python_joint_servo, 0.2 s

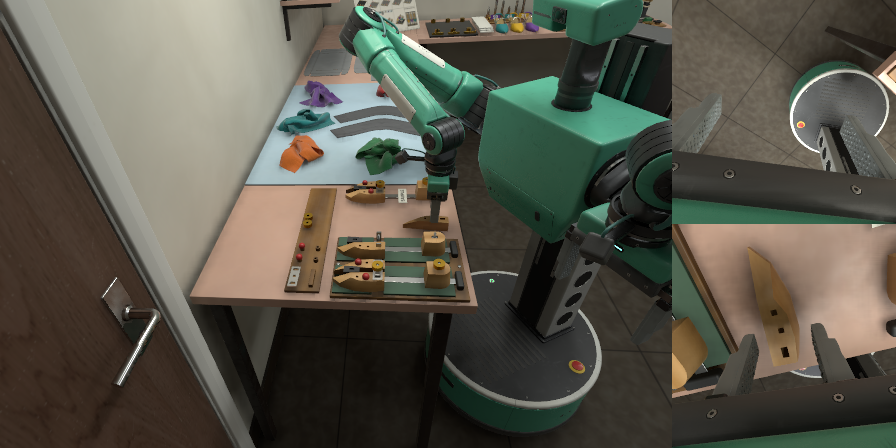R joints 127 25 -112 136 -68 64 133, 337 -66 870, 0 0 -100, -55 -83 0, 49. L joints 149 74 -114 117 119 -112 46, 398 399 1058, 0 0 -100, 0 -100 0, 110. Torso joints 454. Base. Camera 828 599 1492, -25 -74 -63, -93 37 -7
right.servo_j([2.223, 0.437, -1.954, 2.372, -1.185, 1.120, 2.316])
right.gripper.move(0.049)
left.servo_j([2.600, 1.283, -1.996, 2.039, 2.086, -1.949, 0.795])
left.gripper.move(0.110)
torso.move(0.454)
base.move(0.000, 0.000, 0.000)

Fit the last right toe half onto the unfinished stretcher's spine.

right.servo_j([2.206, 0.432, -1.970, 2.378, -1.217, 1.100, 2.331])
